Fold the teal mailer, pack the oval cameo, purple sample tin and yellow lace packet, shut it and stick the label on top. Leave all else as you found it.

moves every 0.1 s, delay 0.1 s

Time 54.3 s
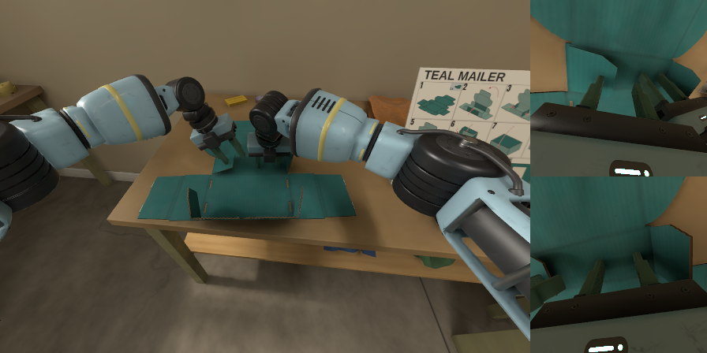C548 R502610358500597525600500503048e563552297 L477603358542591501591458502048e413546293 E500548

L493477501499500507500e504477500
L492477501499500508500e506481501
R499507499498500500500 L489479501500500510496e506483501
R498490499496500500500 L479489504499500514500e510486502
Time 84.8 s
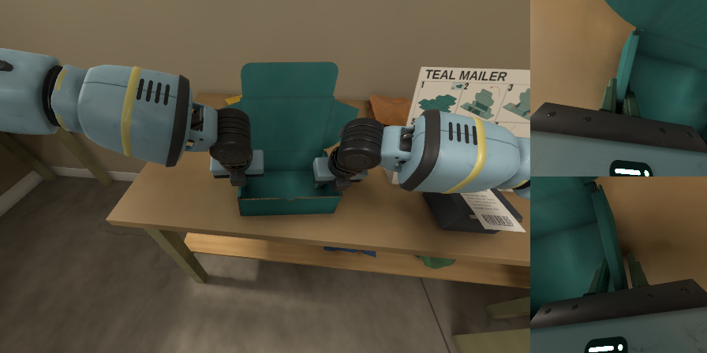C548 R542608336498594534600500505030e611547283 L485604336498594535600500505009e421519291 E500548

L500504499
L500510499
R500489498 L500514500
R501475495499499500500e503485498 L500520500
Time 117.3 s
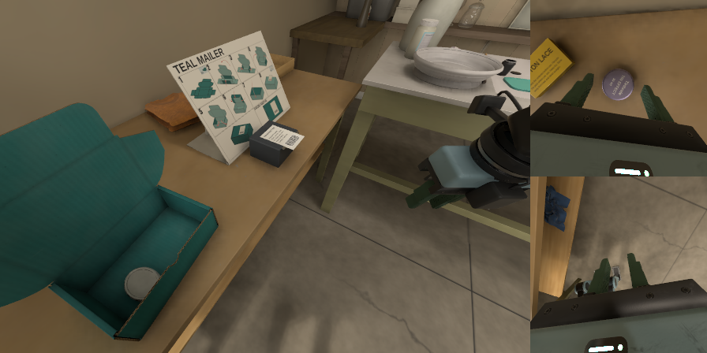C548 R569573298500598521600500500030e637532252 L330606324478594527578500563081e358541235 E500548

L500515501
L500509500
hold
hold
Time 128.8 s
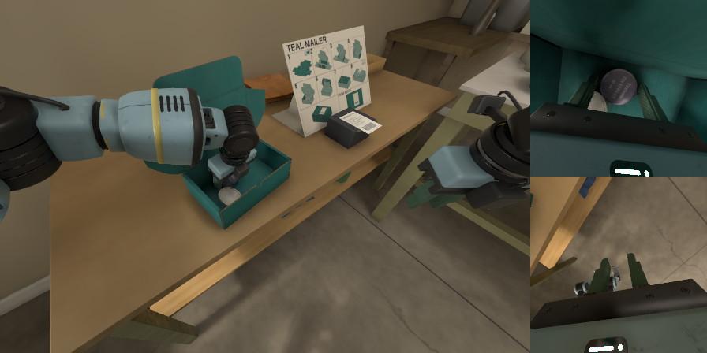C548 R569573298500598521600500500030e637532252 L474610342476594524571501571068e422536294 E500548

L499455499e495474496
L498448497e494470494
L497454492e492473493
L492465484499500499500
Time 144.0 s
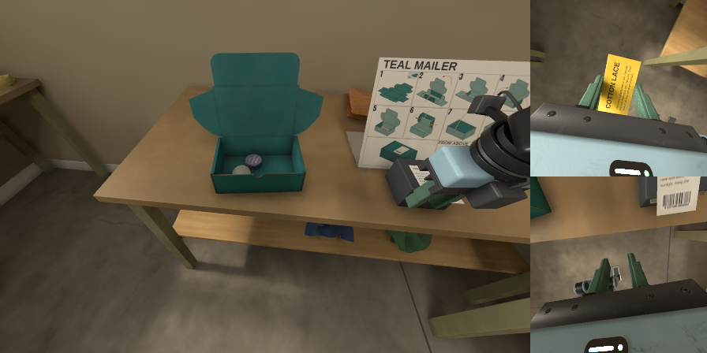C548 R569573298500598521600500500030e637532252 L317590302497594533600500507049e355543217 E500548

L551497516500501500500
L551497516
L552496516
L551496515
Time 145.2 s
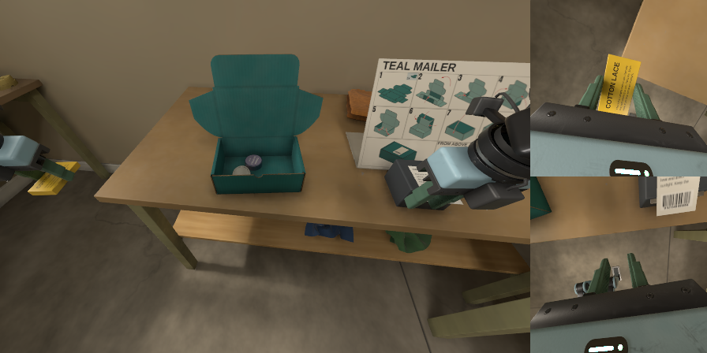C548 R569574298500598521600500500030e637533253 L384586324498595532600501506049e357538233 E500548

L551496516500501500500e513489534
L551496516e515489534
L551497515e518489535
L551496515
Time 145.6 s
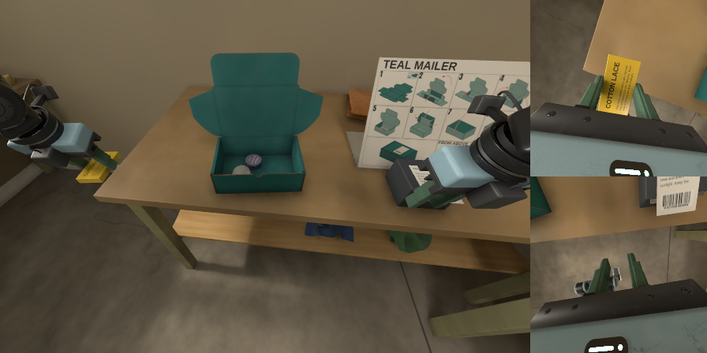C548 R569573298500598521600499500030e637533253 L407584331498595532600501505049e363533248 E500548

L551496515500501499500
L552497515
L552498514e531489535
L552497513
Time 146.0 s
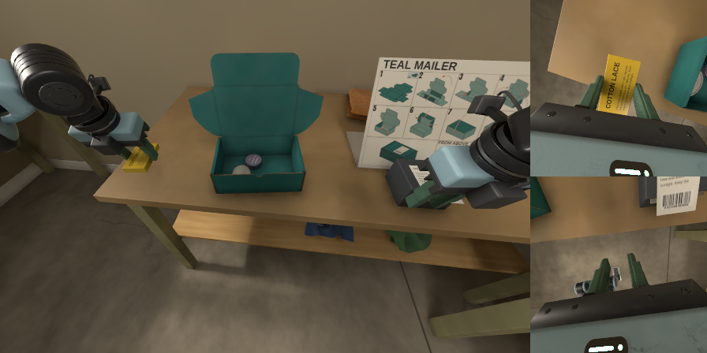C548 R569573298500598520600499500030e637533253 L432583338499595532600500504049e377528268 E500548

L552498511
L552500508
L552500507e538496527
L553501506e541494525
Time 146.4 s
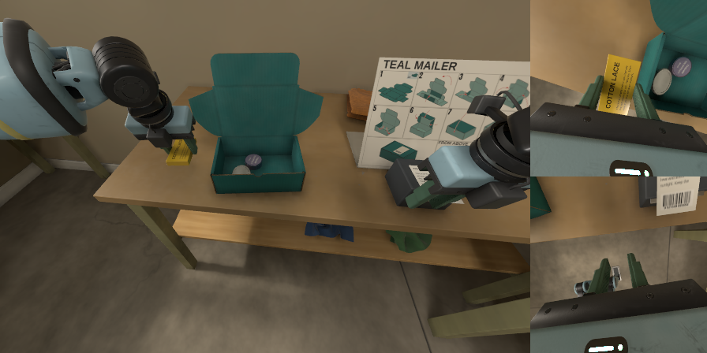C548 R569573298500598520600499500030e637533253 L455582342499595532600500504049e393526281 E500548

L553501506e543496523
L553501506e543499520
L553501505e546499518
L553500505e548498515
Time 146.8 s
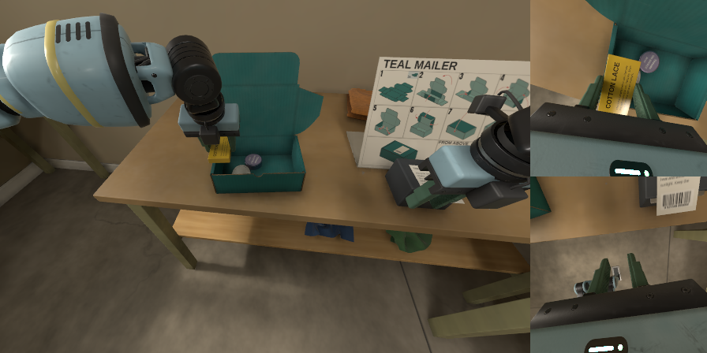C548 R569573298500598520600499500030e637532253 L475583345498595532600500504049e407525288 E500548

L553500505
L553502505
L553501506
L549501505
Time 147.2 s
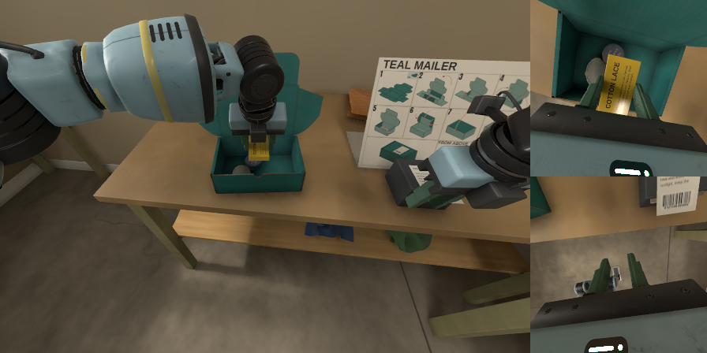C548 R569573298500598520600499500030e637533253 L502583348498595532600500504049e435526295 E500548

L531500503
hold
hold
hold
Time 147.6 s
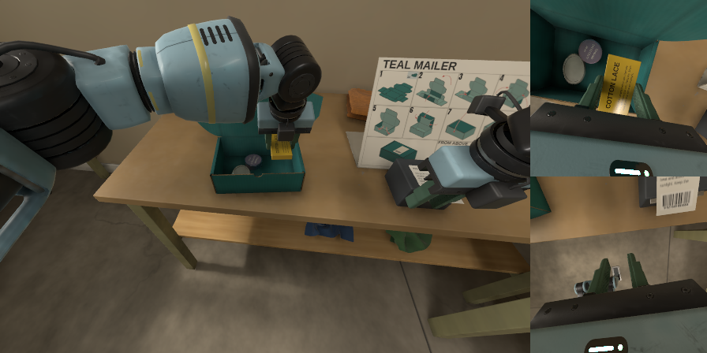C548 R569573298500598521600499500030e637533253 L510583349498595532600500504049e443528295 E500548

hold
hold
L500512503e501503500
L500524506e502511501
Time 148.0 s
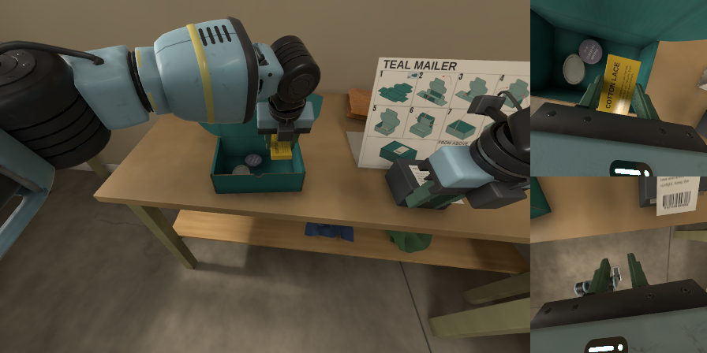C548 R569573298500598521600500500030e637533253 L509585349499595533600500504049e443528295 E500548

L500533505e502516502
L500536502e501518502
L500538500e502519502
L500536500
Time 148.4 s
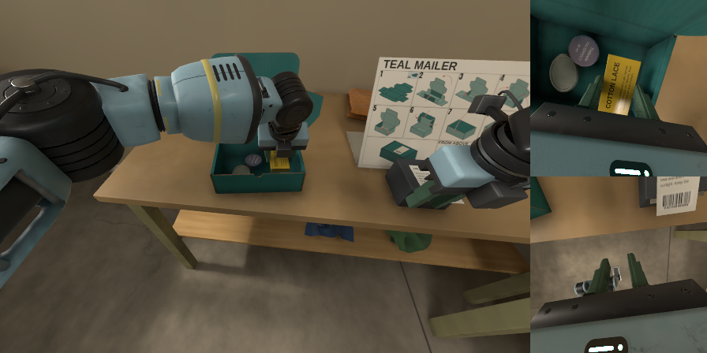C548 R569573298500598521600500500030e637533253 L509599350499595532600500504049e444533296 E500548

L499525501
L500513500
L500508500
L500507500500500500513
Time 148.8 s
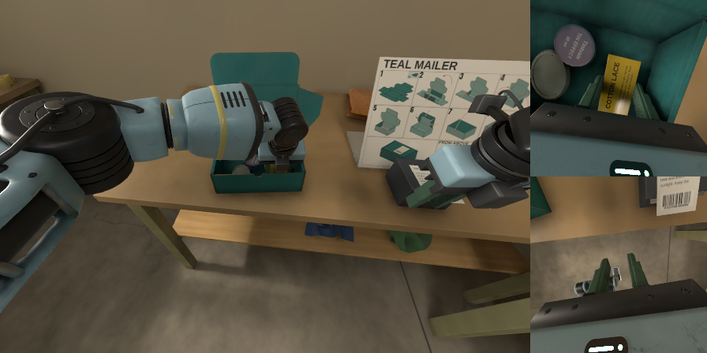C548 R569573298500598521600500500030e637532252 L509608350499595533600500504049e444540296 E500548

L500505500
hold
hold
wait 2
R487504516501498505497 L500477500
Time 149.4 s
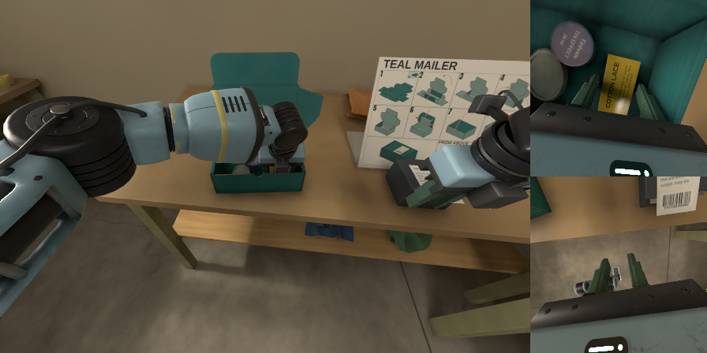C548 R569573298500598521600500500030e637532253 L509610350499595533600500504062e444541296 E500548

R474507532502496509496 L500454500e496473498
R469508538503496511500 L500444500
R468509538504496512500 L499446500
R469509538504496512500 L498448500497498497500
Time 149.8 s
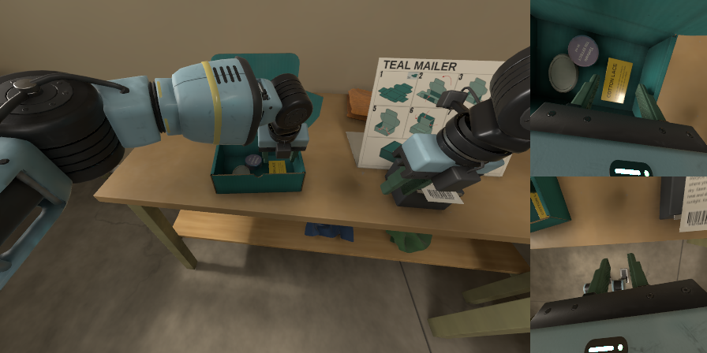C548 R560576309489597522599510505030e633534259 L509594350499594533600500504062e443532296 E500548

R469508539503496511500e484507521 L497449500496495495500e496477495
R469508539503496511497e483507521 L495450500495495494500e498478496
R468508538504495512500e483510520 L496450501495495494500e500480495
R469507538504495512497 L496450501495495494500e502480494
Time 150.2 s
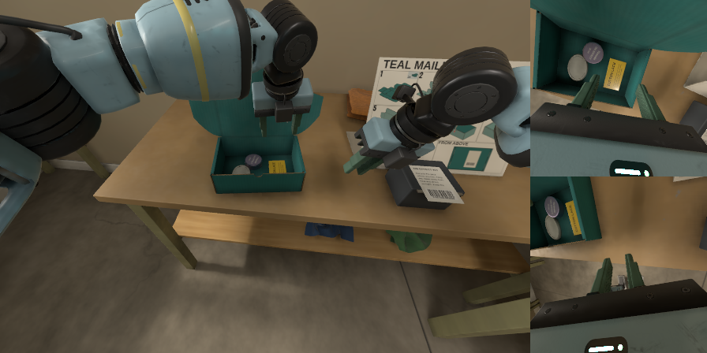C548 R546579325471593525596527512023e626537269 L508571350503596528599494510062e442522294 E500548

R469507538503496511500 L496451500495495494500e505480494
R469507538503496511497 L495452501494494494500e509481493
R471507535504496511500 L495454501494494493500
R483505522503498507497 L493460502493493492500
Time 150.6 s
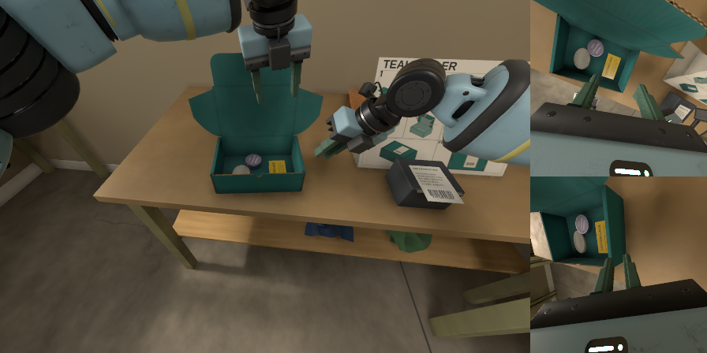C548 R532582341454585526589542520017e617543278 L506550351510597521597486519062e444514291 E500548

R494502508 L490467503492492490500
R499500501500500501497 L486477504490489488500
L482486506488487486500
R500500500500500500497 L479493508486486484500
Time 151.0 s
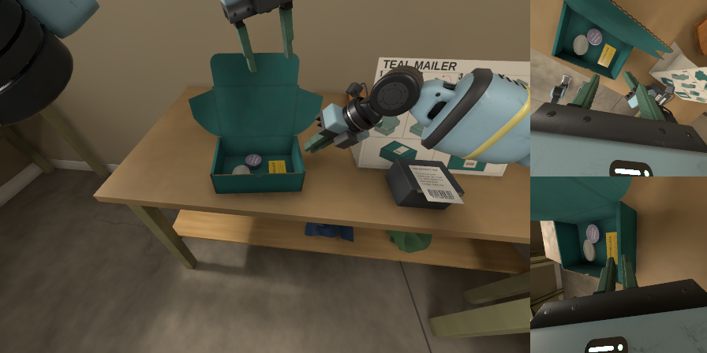C548 R528584347448581526585547522011e613546281 L502535352523597511591475533062e446510289 E500548

L478497508486486483500
R500500500500500500497 L478498508486485482500
L478498509485485482500
L478497510485485482500
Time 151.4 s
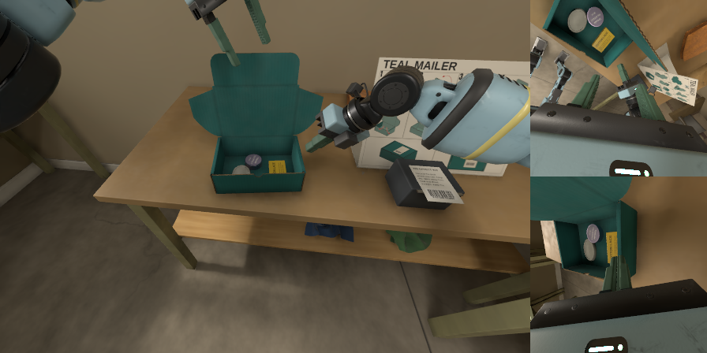C548 R528584347448581526585547522000e613546281 L492532356546589499573463558062e439514291 E500548

L478497510485485482500
L477497510485485482500
L477497511485485483500
L477496511485485483500
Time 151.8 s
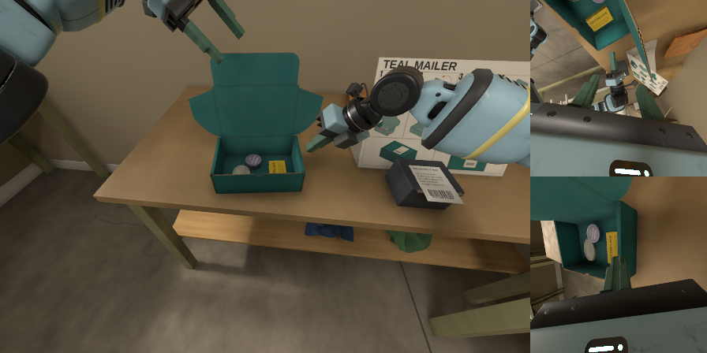C548 R528584347448581526585547522000e613546281 L482531360569572494546463581062e431519293 E500548

L477497511485484482500
Re500499500 L477499511486484482500e464521498
L477502511486485482497
L479509511485485482496
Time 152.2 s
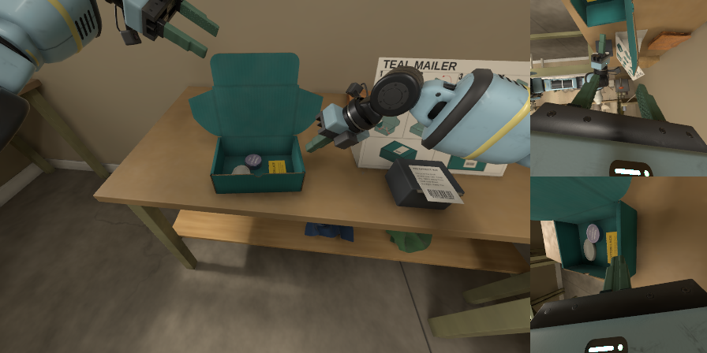C548 R528584347448581526585547522000e613545281 L471530365588547500512477596060e415530292 E500548

L481517511485485482497
L483525511486485482500
L484528509487486483497
L490519505491491490500
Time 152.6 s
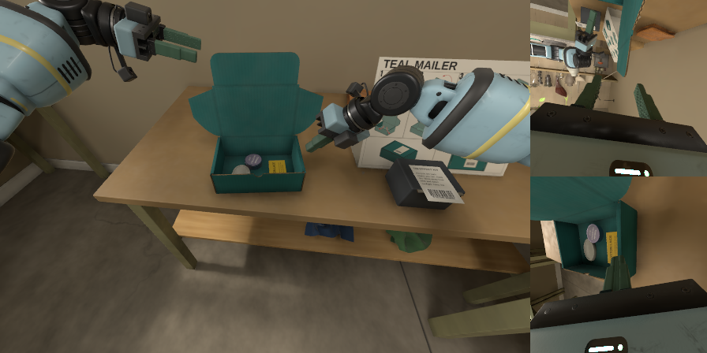C548 R528584347448581526585547522000e613545281 L464537369596526512489496599056e403543289 E500548

L497506502497497497497
L501500500
L501501500500500500497
hold
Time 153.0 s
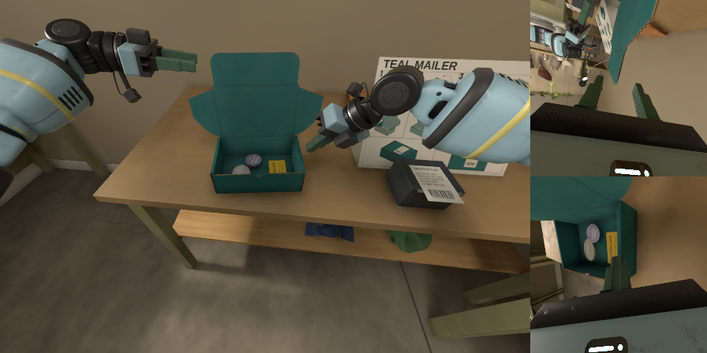C548 R528583347448581526585547522000e613545281 L461542371597518518481505598050e399549286 E500548

R500500500
hold
R498504500 L507501501500500500497
R494510500 L518503503
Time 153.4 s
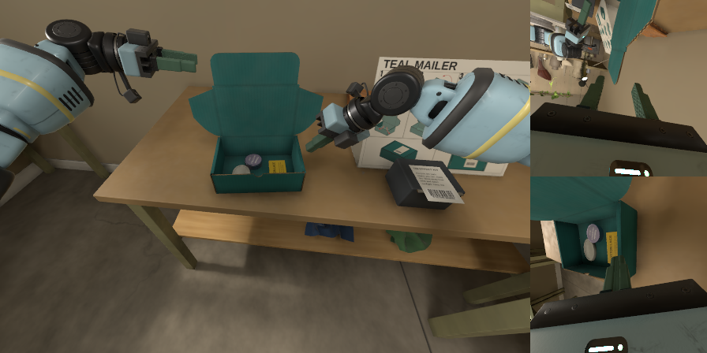C548 R528584347448581526585547522000e613545281 L461542371597518518480505598044e399549286 E500548

R493514501 L526505504500500500497
R495513501 L528506505
R497511500 L521504503500500500497e509498504
R498511499 L510502501e504497503
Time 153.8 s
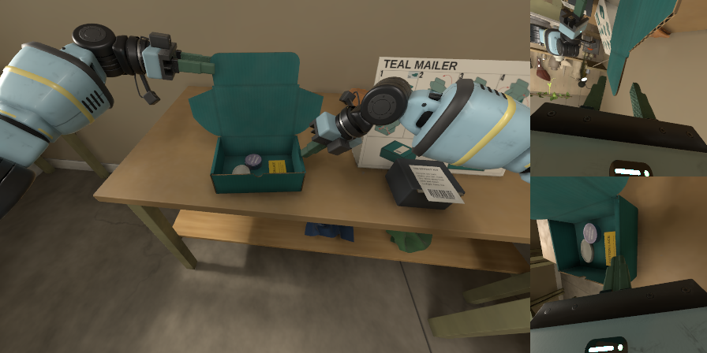C548 R525590347448581526585547522000e612548282 L473544372597518518481505598038e404550289 E500548

R498509499 L501499496506503500497
L500501490517508501500
L500502486528510502497
L500503485536509503500
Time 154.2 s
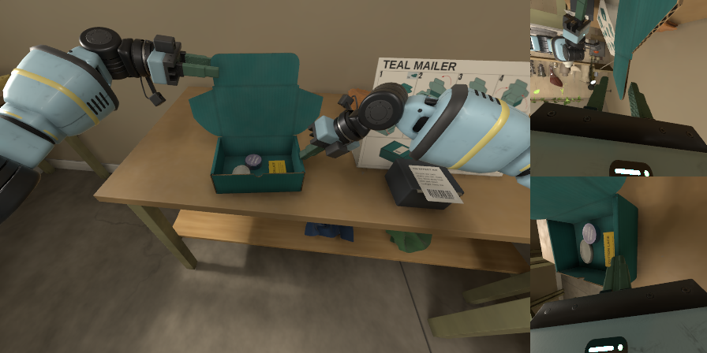C548 R525590347448581527585548523000e612549282 L474545370598516514488488599032e405551289 E500548

L499505485540506503497
L500508486542503502500e482521487
L500510488543500502497
L500512490543500501500
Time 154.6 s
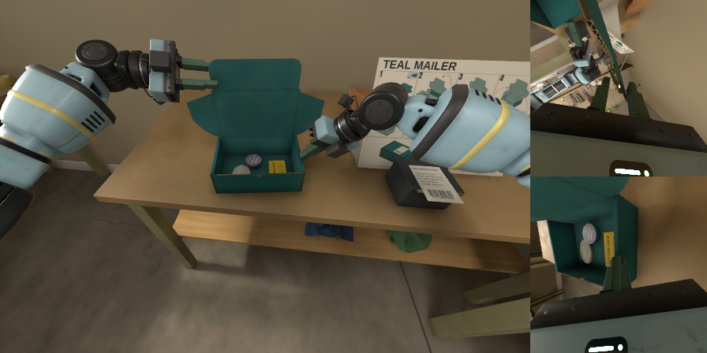C548 R525590347448581527585548523000e612549282 L474547363598513516497433574027e399559285 E500548

L500513492543500501497
L500515494543500501500
L500519498543500502497e505527491
L500521502543499502500e509525493
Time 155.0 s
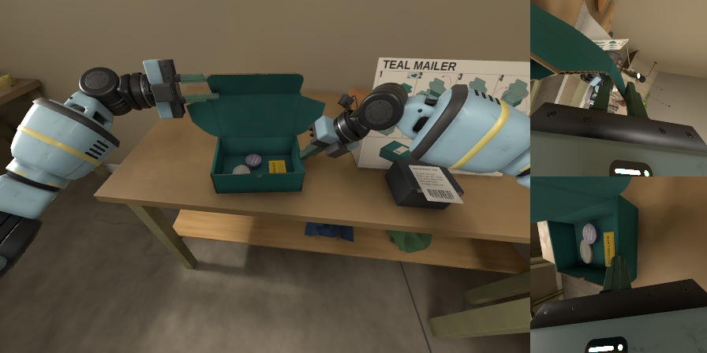C548 R525590348448581527585548523000e612549282 L474552359598501521499400510023e397574279 E500548

L500521504542499502497e515524496
L500522506542500502500e520522499
L500521509543500502497e523517503
L500521511543499502497e525510507
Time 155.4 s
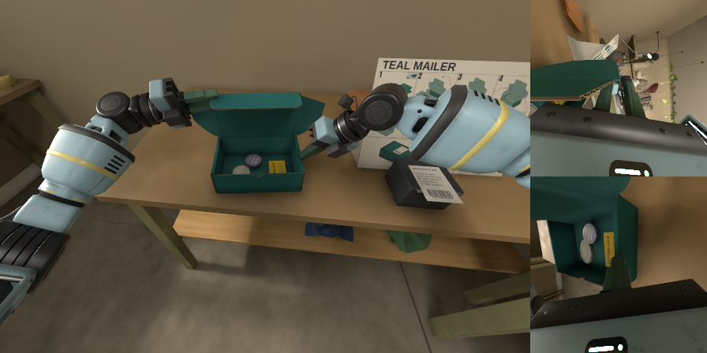C548 R525590348448581528585548523000e612549282 L474557360598491519501411454018e402581278 E500548

L501517510532499501497e520504507
L501509505515500501497e510500504
L502504502503501501497
L502503501499501501497
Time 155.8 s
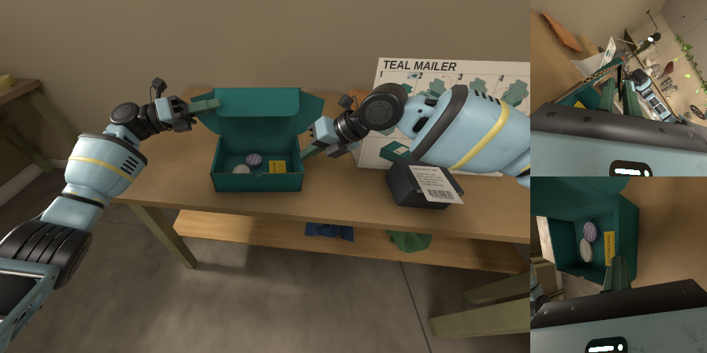C548 R525590347448581527585548523000e612549282 L473562363598486516503434425014e409584280 E500548

L502503501499501500497
L502503501499500500497
hold
L502503502499501500497
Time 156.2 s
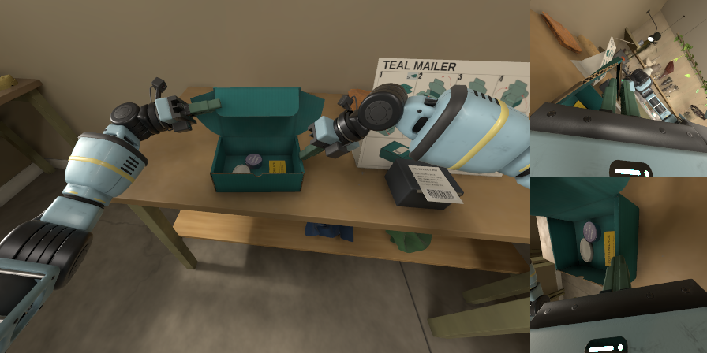C548 R525591347448581527585548523000e612549282 L473562363598487516504434425009e409585279 E500548

hold
L502501501
L501500500500501500497
hold
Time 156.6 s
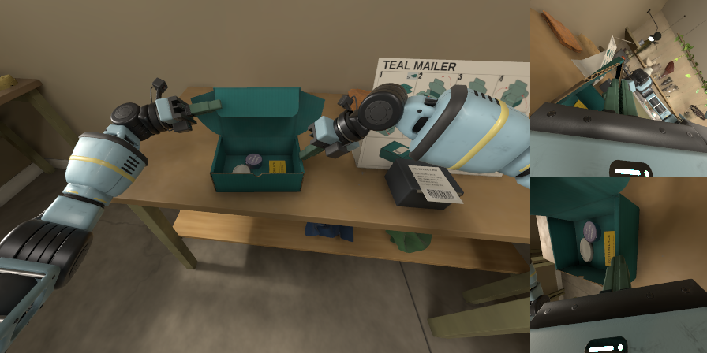C548 R525591347447581527585548523000e612549282 L474563363598487516503434425003e409584280 E500548

R500501501500500500500 L500501501500500500500
hold
hold
R500501500 L500500500500500500507
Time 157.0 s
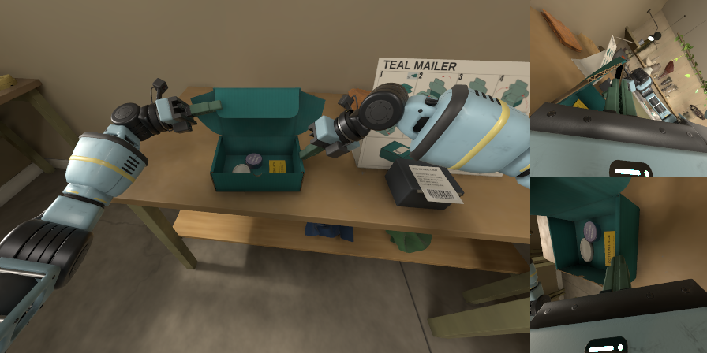C548 R525590347447581527585548523000e612549282 L474563363598487515503433425002e409584280 E500548

hold
hold
R500504499499500499500 L501495496483499500500
R499507499 L501489492464499499500
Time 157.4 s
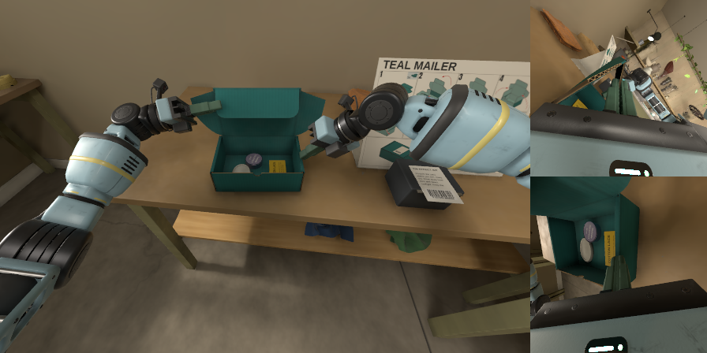C548 R525590347447581527585548522000e612549282 L474562362598489517504426433003e407584279 E500548

R499508499 L501485492457500498500
L501484494456501498500e477481499
L500483497455501498500
R499508499499499498500 L499484499457501498533
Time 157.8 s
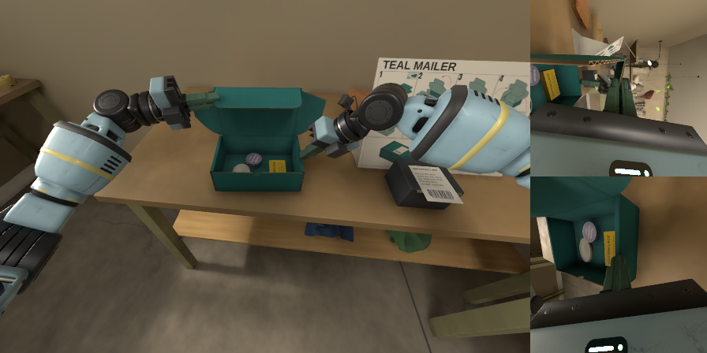C548 R525590347447581527585548522000e612549282 L474556359598498522501401485002e400580277 E500548

L500487501466501498500
R500508499499500499500 L500491501478500499500
L500497501489500499500
R502505499 L498499501
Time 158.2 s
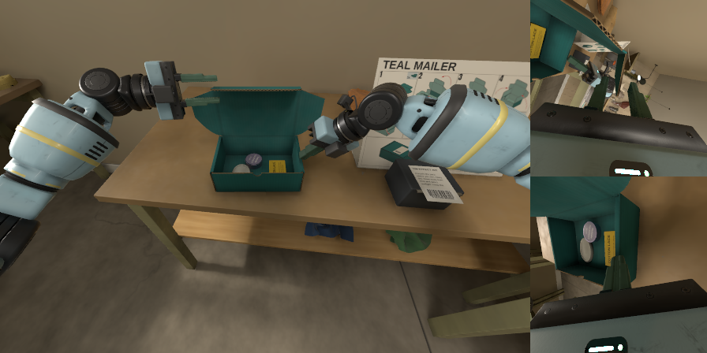C548 R525590348447581527585548523000e612549282 L474551360598506521499404529035e395571279 E500548

R509490499 L490500499
R517470500500499499512 L480499496500500500500
R513451503502497499500 L475498494e485496491
R506447503503494499500 L475496495502501501500
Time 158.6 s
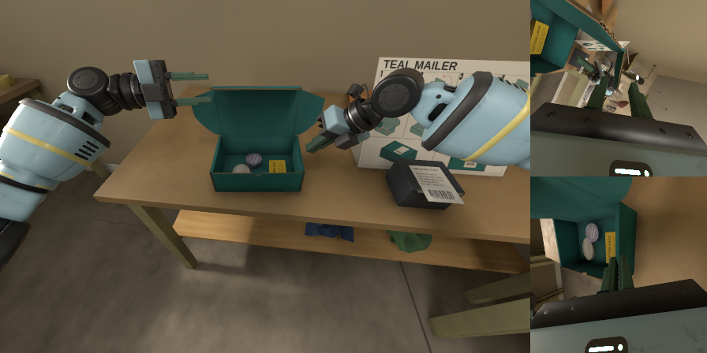C548 R529582347448581526585547524010e614547280 L468551358598505521499405531035e393571277 E500548

R501446504505492499500e495474503 L483484498511506506500
R502448505505491499500 L491471500521511510500
R503451506506489499500 L495469501526513513500
R504458508508487498500 L494479503527514514500
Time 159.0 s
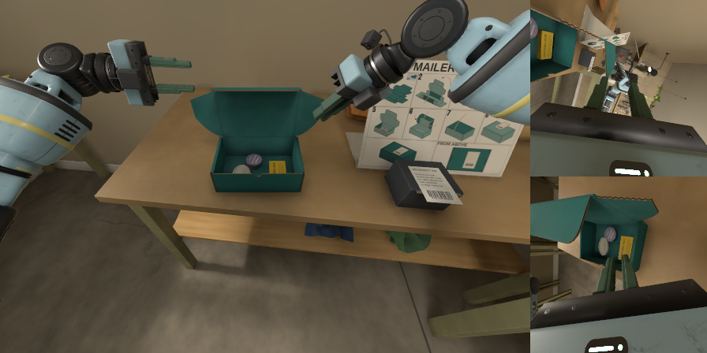C548 R530559350446580526582543537012e612537281 L461543358599512512511401509035e392565279 E500548

R505467512511483498500 L492488504528514513500
R508477516514478498500 L491496504529514513500
R511488521516473497500 L491501505529514514500
R512495523518470496500 L491502506529515515500
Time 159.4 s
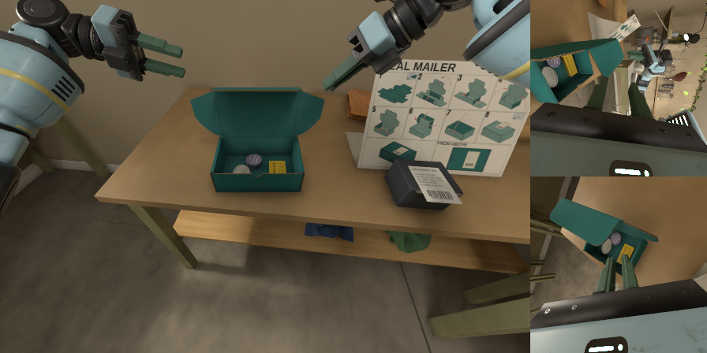C548 R533546355441577523568532566012e608533284 L458538359595530500528411464035e401551287 E500548

R512500524520469496500 L490504507529515514500
R512502523520470497500 L489504507529514514500
R511507520518472497500 L489504508529514514500
R509512517516475496516 L489504508529514514500
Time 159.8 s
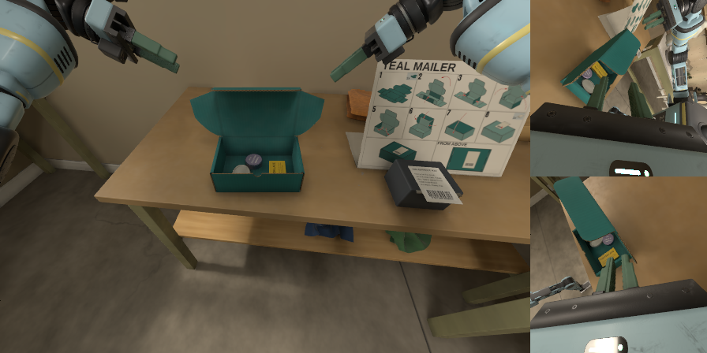C548 R539546365435574516531506595012e599534289 L453540362586551497531443424035e408539291 E500548

R507518513513480497500 L490509508528514514500
R505523509510484498535 L489514508527514513507
R504527507509487498500 L490522508526513512500
R503526506508489498500 L492531507524511511508e476521493
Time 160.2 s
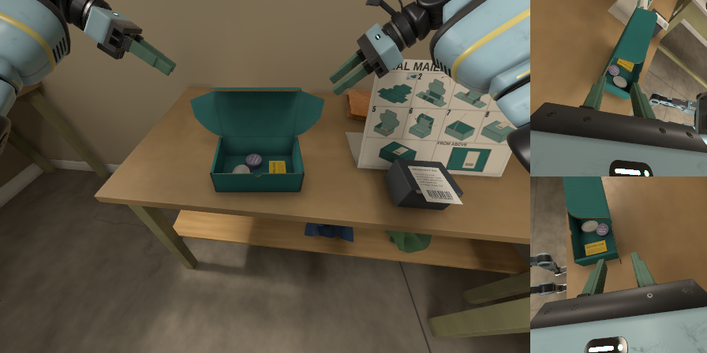C548 R541554371434574510502488599049e591536292 L448544366574567505520485403042e410534291 E500548

R502517503e499503502 L493540506522510510500
R501506501501498500500 L494542505519509509500
R501499500 L497526503511506505500
hold
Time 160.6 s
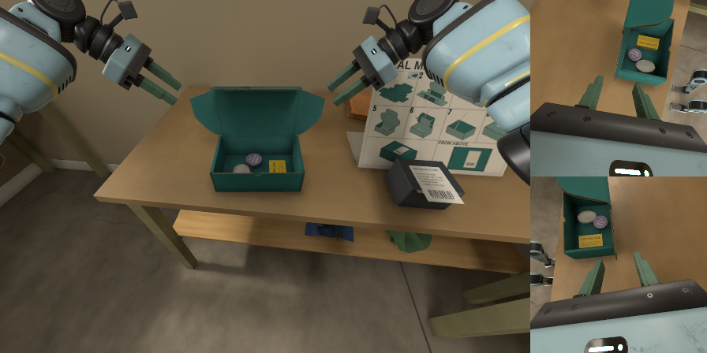C548 R542560372434574508493483598050e590537293 L446561368565574516504517402050e400545287 E500548

hold
L500500500500500500500
L500500500
R498502500500501500495 L502502501500500500495
R492510499500502500500 L510510503
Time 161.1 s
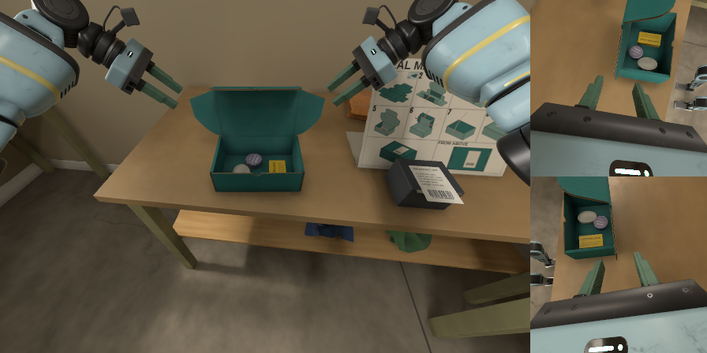C548 R542560371434574509494483598050e590537293 L445561368565574516504518402050e400545287 E500548

R484520499500503500495 L519521505500500500495
R480525499500504500500 L524526507
R482523498500505500480 L522524506499500500480
R489514496497507501500 L514515501496497499500
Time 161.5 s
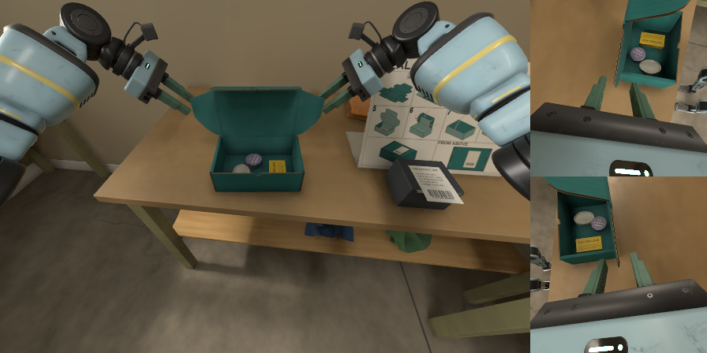C548 R535568371434574512499483599033e593545292 L454570370565574516504518402033e405550289 E500548

R496505494494508501474 L504505496493493499474
R499500494492509501500 L500500493493491499500
R500500494492509501500 L500500493493491499500
R500500496 L500501496495495499500
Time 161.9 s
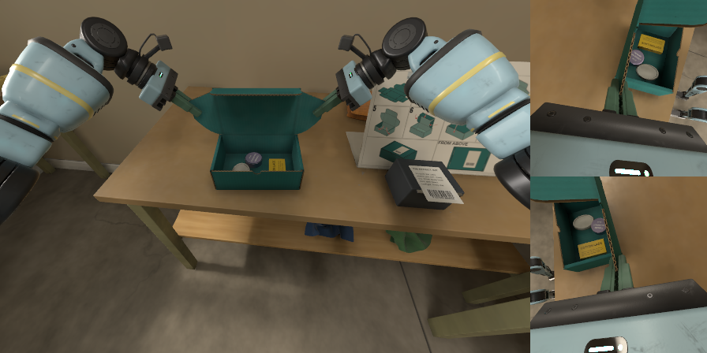C548 R533571369435575513511492599002e596546290 L456572369564575516514508401002e403552288 E500548

R500500498499504501500 L500500499498496499500
R500500496500512501500 L501500496500488499500
R498500492500521501500e530502485 L502500492500478499500e470510482
R496500489500526502500e531498483 L503500489500474498500
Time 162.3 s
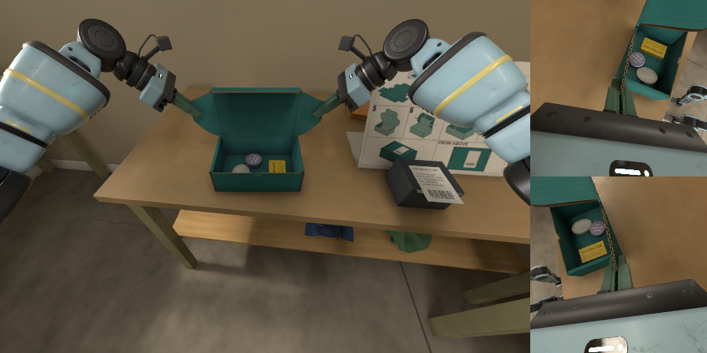C548 R533571367437575521526495596002e604547287 L457572367562575523529506404002e396555284 E500548

R495500488500527502500 L504500488500472498500
R494500490500528502500 L506501490499472498500
R493500491499528502500 L507501491499472499500
R492500491499528501500 L508501492499472499500
